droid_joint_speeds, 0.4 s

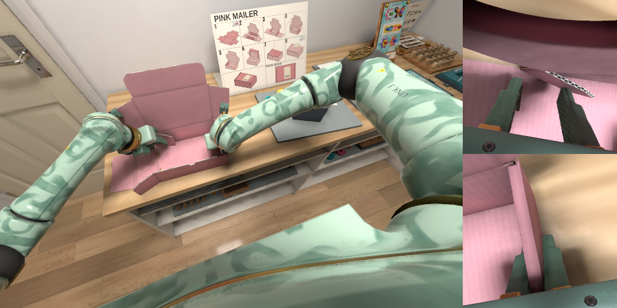R joints 88 29 -114 109 60 -83 127, 507 -115 24, 55 -3 -84, -5 -100 0, 9. L joints 49 28 -52 96 69 -86 72, 554 95 41, 38 -33 -86, -11 -94 31, 40. Torso joints 321. Base. Camera 137 -24 524, 51 -18 -84, -34 -94 0

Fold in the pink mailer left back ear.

[-0.01, 0.00, 0.00, 0.00, -0.02, 0.00, 0.00, 1.00, 0.02, -0.03, -0.02, -0.05, -0.05, 0.05, -0.13, 0.63, 0.000, 0.000, 0.000, 0.000]
